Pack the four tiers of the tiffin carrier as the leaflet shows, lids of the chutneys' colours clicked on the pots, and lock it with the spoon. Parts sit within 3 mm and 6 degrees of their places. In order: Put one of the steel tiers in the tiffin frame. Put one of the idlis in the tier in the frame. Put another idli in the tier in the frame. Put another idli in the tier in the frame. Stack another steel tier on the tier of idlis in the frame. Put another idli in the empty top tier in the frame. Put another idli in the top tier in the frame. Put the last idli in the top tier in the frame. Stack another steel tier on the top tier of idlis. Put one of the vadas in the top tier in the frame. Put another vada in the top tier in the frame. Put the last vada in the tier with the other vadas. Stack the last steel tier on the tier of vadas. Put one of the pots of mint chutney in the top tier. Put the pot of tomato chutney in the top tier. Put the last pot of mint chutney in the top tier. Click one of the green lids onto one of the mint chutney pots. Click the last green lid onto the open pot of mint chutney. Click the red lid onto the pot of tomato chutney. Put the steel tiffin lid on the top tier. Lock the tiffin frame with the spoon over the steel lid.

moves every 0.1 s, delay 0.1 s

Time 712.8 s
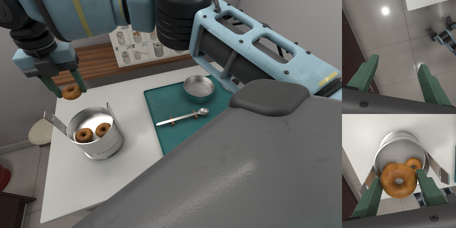C554 R429578328501600494595501531055e506528328 L392564232500600499599500484063e378534161 E461554

R501500501
hold
hold
hold
R500513500501500500500e501502501
R500529501503500501500
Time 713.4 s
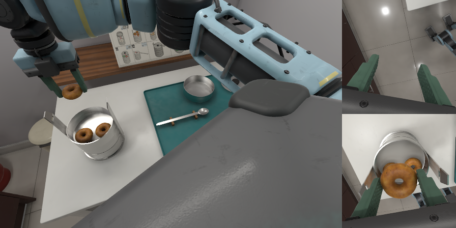C554 R430578328501600494595501531055e506528328 L392564232500600499599500484063e378534161 E461554

R499543501504500502500
R499550502505500502500
R500552501
R500549500e498523499
R500538500e497517498
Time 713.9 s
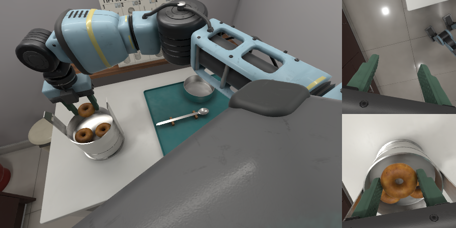C554 R430603329499600501595501531055e507538330 L392564231500600499599500484063e378534160 E461554

R500526500
R500517500
R500511500
R500505500
R500502500500500500508
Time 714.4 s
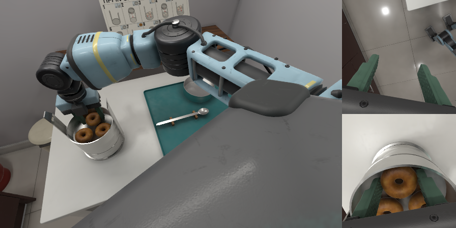C554 R429614329499600501595501531055e506544329 L392564232500600499599500484063e378534161 E461554

hold
hold
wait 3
R500487500
R500473500
R500459501
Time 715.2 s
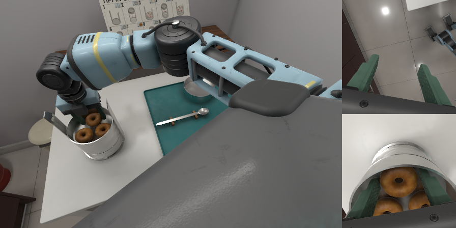C554 R429613329499600501595501531063e506544329 L392564232500600499599500484063e378534160 E461554

R502453501500500500467e503472502
R509452505
R519459510500499500500
R532479517500498499500
R540497523500497499500
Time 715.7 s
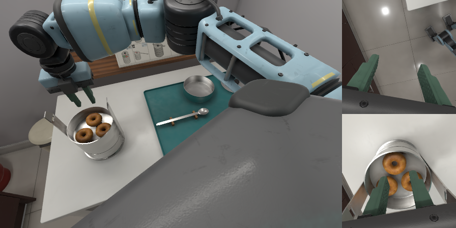C554 R434590331499600501595501532030e511531333 L392564232500600499599500484063e378534161 E461554

R545509525500496500500e544501522
R545511525500496500500e545502519
R545512524499496499500e544503515
R545512524499497499500
R545512525500497500500
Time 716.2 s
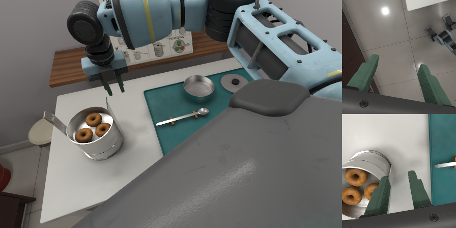C554 R457592344499600501592501538030e534532343 L392564232500600500599500484063e377534161 E461554

R545513525500496500500
R545512525500496500500
R545511525500496500500e541504502
R544511524500497500500e539503500
R544512524500497499500e537505498
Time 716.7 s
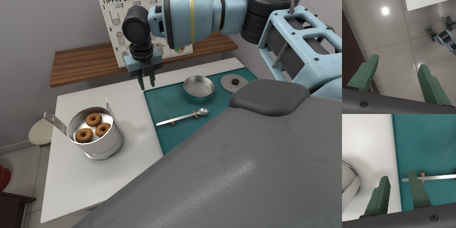C554 R481599357498600501590501545030e558535346 L392564232500600499599500484063e378534161 E461554

R545512525500496499500e537506496
R545511525500496500500e536505494
R545512524500497500500e534506493
R544512524500497500500e531505492
R539517522500496500500
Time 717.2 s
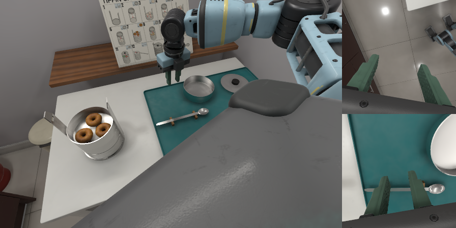C554 R505605370498600501586501550030e578538343 L392564232500600500599500484063e378534160 E461554

R532519518500497500500
R520520511500498499500
R509516505
R502509501500499500500
hold
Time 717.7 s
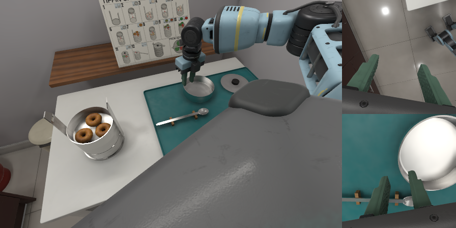C554 R520614378499600501584500554030e586542341 L392564232500600499599500484063e377534160 E461554

R500500500
hold
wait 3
R499500500
hold
hold
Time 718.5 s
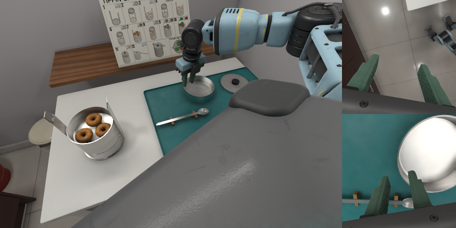C554 R520615378499600501584501555030e586542341 L392564232500600499599500484063e378534161 E461554

hold
R500512499
R500525499
R501533500
R500532500e493509502
R500527500e493507502
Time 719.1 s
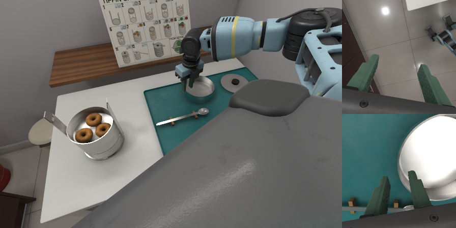C554 R520624378499600501584501555030e584545341 L392564232500600499599500484063e378534161 E461554

R500519500e495506501
R500510500
hold
hold
R500499500500500500470
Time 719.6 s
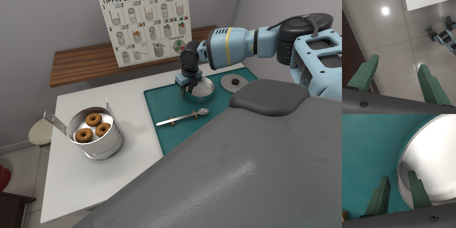C554 R520633378499600501584501555030e582548342 L392564232500600499599500484063e378534161 E461554

hold
R500500500
hold
hold
hold
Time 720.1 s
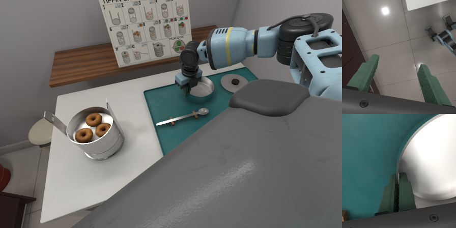C554 R520633378499600501584501555003e582548342 L392564232500600499599500484063e378534161 E461554

R499487500500496500500
R498473498500492500500
R491462491501489500500
R483458483500487500500
R475460476500485500500e493484503
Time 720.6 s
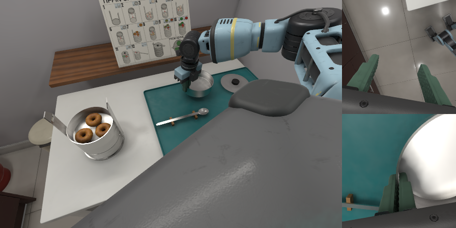C554 R517621375498600501576501565003e584545341 L392564232500600499599500484063e377534160 E461554

R470465472500485499500
R469467471500485499500
R469467471500485500500
R469468471500485500500
R469468471500485500500e477484504
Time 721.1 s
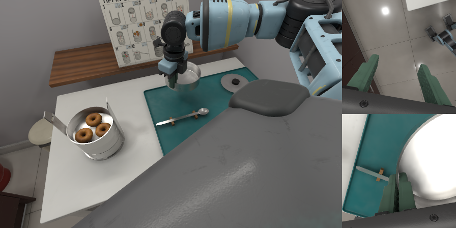C554 R501602360498600501555500583003e578537343 L392564232500600499599500484063e378534161 E461554

R469467471500485500500
R469467471500486500500
R469468471500486500500
R468468471500485500500
R467471469500485500500e466484499
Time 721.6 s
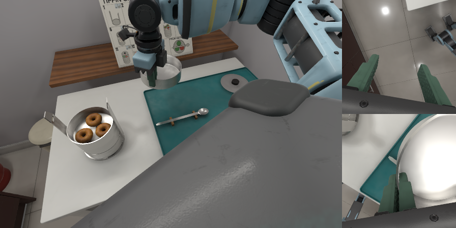C554 R484585344498600500530500595003e564530345 L392564232500600499599500484063e377534161 E461554

R466474468500485500500e464484497
R464480467500485500500e461487495
R462485465500485500500e456488492
R462493464500486500500e455492490
R461497464500486500500e456495488
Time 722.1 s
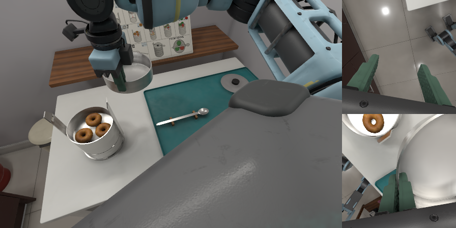C554 R465574326499600499503501600003e543522343 L392564232500600499599500484063e378534161 E461554

R461500464501485501500
R461500464501485501500
R464500466500486500500
R468500469500488500500
R476500477500491501500e473498484
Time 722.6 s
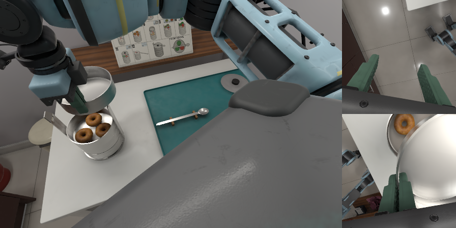C554 R444573307499600499476501597003e519522335 L392564232500600499599500484063e378534161 E461554

R484499486501494501500
R493499494
hold
hold
hold
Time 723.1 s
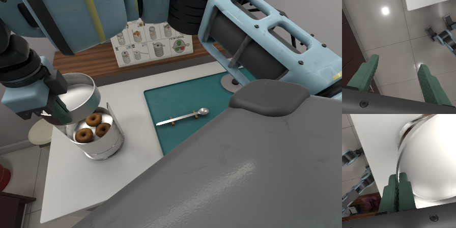C554 R438573302498600500469500595003e511521330 L392564232500600499599500484063e378534161 E461554

hold
R500510500
R500522500
R500529500
R500531501
R500535500e499516502
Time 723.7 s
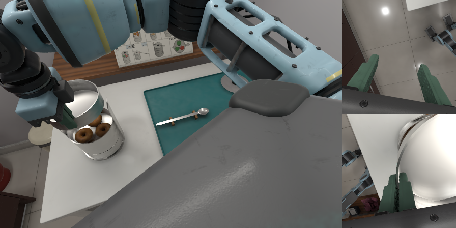C554 R438581302498600500469500595003e511526331 L392564232500600499599500484063e378534160 E461554

R500537500e498517501
R500530500e499515501
R500521500e500511501
R500513500e499506500
R500509500e499504500
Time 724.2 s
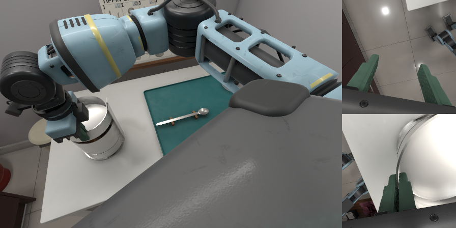C554 R438598302498600499469500595003e510534332 L392564232500600499599500484063e378534160 E461554

R500505500e500502500
R500502500500500500521
hold
hold
hold
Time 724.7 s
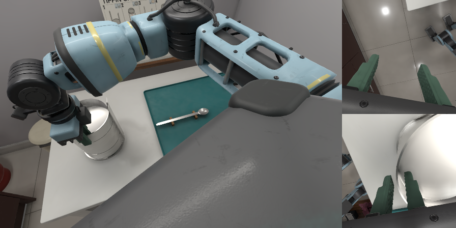C554 R438601302498600500469500595019e509536332 L392564232500600499599500484063e378534161 E461554

R500500500
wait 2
R500487500
R503474501500500500540
R515468505500501500540
R530472510500501500540
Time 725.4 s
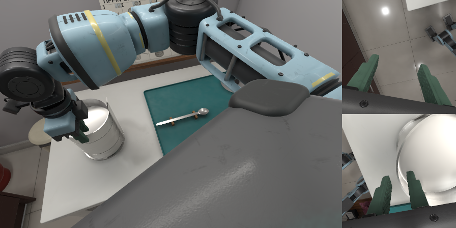C554 R439594303498600500469500595033e510533332 L392564232500600499599500484063e378534161 E461554

R541486515500502500528e540488520
R547501517e543497520
R549510517499502499500e547503519
R550511517500503500500e549504516
R550510518500503500500e551504513
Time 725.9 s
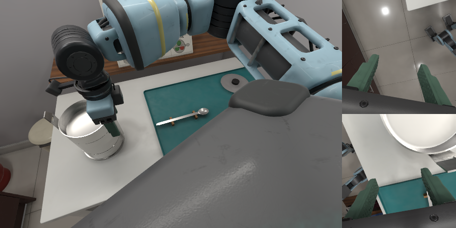C554 R463591311498600500473500596068e531529342 L392564232500600500599500484063e378534161 E461554

R550511517500502499500
R549510517500502499500
R549510518500503499500
R550511518500503499500
R550511517500502500500e555506493
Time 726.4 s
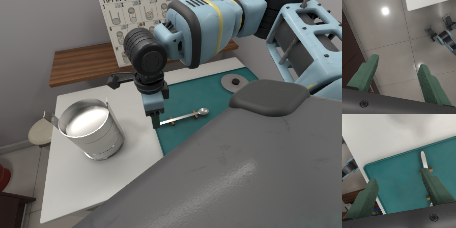C554 R490596320498600500478499597068e560532346 L392564232500600500599500484063e378534160 E461554

R550511517500502500500
R549510517500503499500
R550511515499503499500
R550510514500503500500
R551510514
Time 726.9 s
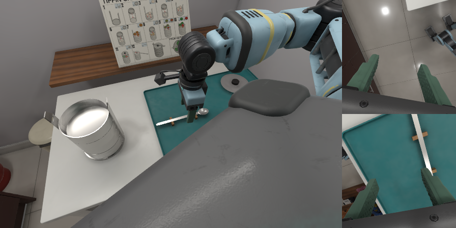C554 R517602329498600500482500598068e591537339 L392564232500600499599500484063e378534160 E461554

R551510513500502499500
R551511511500503499500
R551511509500503499500
R552510507500503500500
R552510505500503500500e537507454
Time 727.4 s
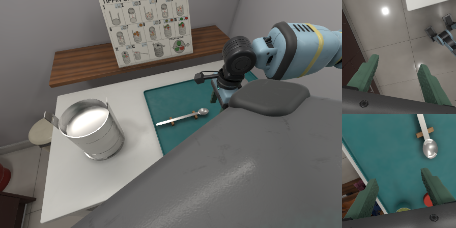C554 R542608334499600500486500599068e617542320 L392564232500600499599500484063e378534160 E461554

R552510502e533508451
R551510500500502500500e527507451
R551509499500503500500e524502450
R552511499500503499500e518500454
R547515498500503499500e513499461
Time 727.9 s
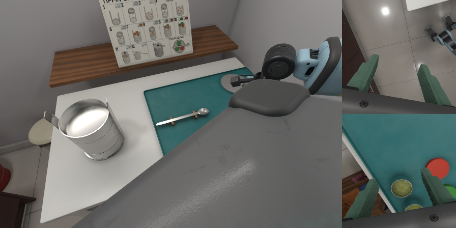C554 R572613335498600500491500600068e634544293 L392564232500600500599500484063e377534161 E461554

R539519499e508500471
R525519500e504501484
R511516500500501500500
R503509500
hold
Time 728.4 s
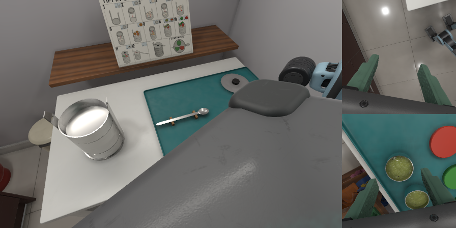C554 R587622334498600500494500600068e638544280 L392564231500600499599500484063e378534160 E461554

hold
hold
R499509500
R499519500
R500526500
R500526500e497505510
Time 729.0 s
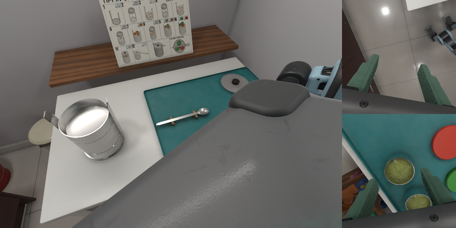C554 R587626334499600500494500600068e637544282 L392564232500600499599500484063e378534161 E461554

R500521500
R500514500501500500500
R500507500
hold
R500500500
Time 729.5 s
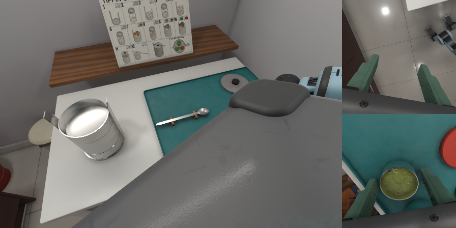C554 R587636334499600501494499600068e636545286 L392564232500600499599500484063e378534161 E461554

R500500500500500500482
hold
hold
hold
hold
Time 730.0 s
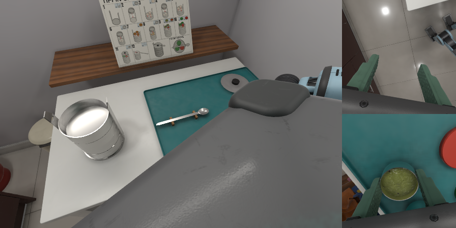C554 R587636334499600501494499600053e636545286 L392564232500600499599500484063e378534161 E461554

hold
R499486500500503500500
R495472500500507500500
R482466501500509500500e500502499
R467466502499511500500
R456471504499512500500
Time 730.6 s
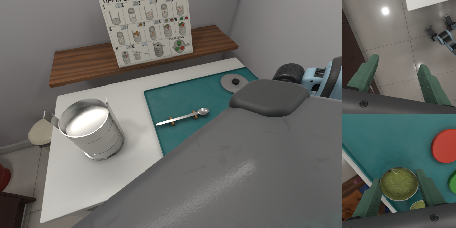C554 R582624334499600501505499600053e637545284 L392564232500600499599500484063e377534161 E461554

R451478505500512500500
R449481504500511500500
R448481502500511500500
R449480501500512500500
R449480500500512500500
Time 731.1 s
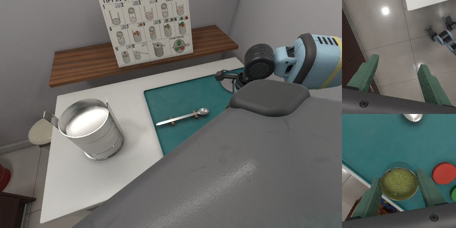C554 R555612336499600501526499596053e628544306 L392564232500600499599500484063e378534161 E461554

R448480499500512500500
R448481498500512500500
R449481497500512500500e455484539
R449480497500512501500
R449479497500512501500
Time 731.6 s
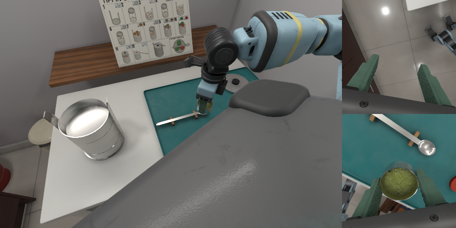C554 R527602335499600501547499588053e606539329 L392564232500600499599500484063e378534161 E461554

R449481495500512500500
R449481495500511500500
R449480495500511501500e448481515
R449480495500512501500
R449480495500512500500
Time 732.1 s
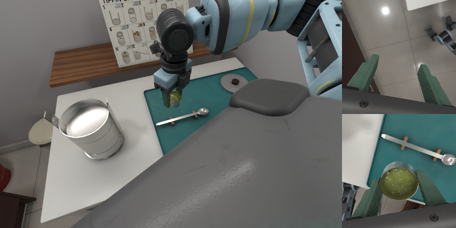C554 R499592334499600501565500576053e579531343 L392565232500600499599500484063e377535161 E461554

R450482495500512500500
R449479496501512501500
R448480495500511501500e450485497
R448482495500511500500
R447486496500512500500
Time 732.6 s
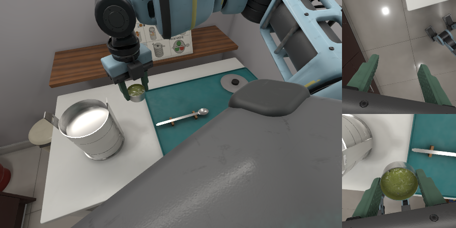C554 R472581331499600500580500560053e551522344 L392564232500600499599500484063e378533160 E461554

R446487496501512501500
R447495497501511501500
R446497497500511501500e450499480
R448499498500511501500
R453500499501510501500
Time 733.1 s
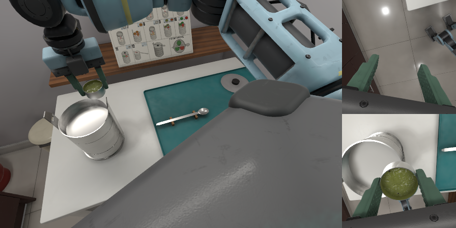C554 R443576329499600500591501541053e523520336 L392564232500600499599500484063e377534161 E461554

R466502499501507500500
R478500500501505500500
R489501501
R497501501500501501500
hold
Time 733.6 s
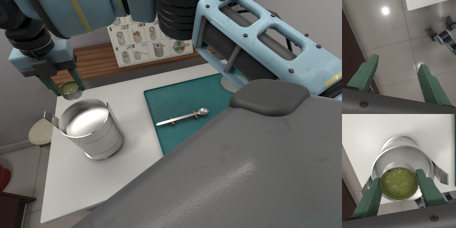C554 R429577329499600501595500531053e506522327 L392564232500600499599500484063e378534161 E461554

hold
hold
hold
R500514500
R500530500
R500543500e498519503
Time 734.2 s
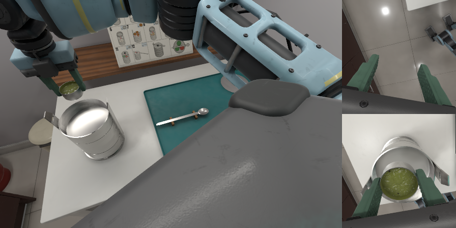C554 R429579329499600501595501531053e507523328 L392564232500600499599500484063e377534161 E461554

R500546501e497519502
R500540500
R500529499
R500517500
R501511500
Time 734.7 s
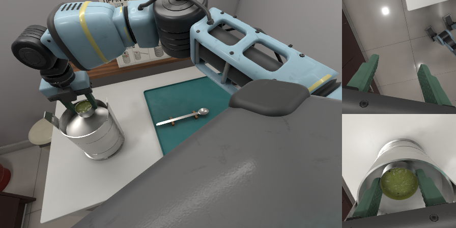C554 R429599329499600501595501531053e506533329 L392564232500600499599500484063e378534161 E461554

R500505500
R500503500500500500510
R500501500500500500509
hold
hold
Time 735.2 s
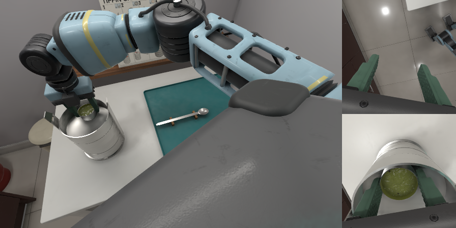C554 R429603329499600501595501531053e506535329 L392564232500600499599500484063e378534161 E461554

hold
hold
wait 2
R500485500
R500469500
R501455500
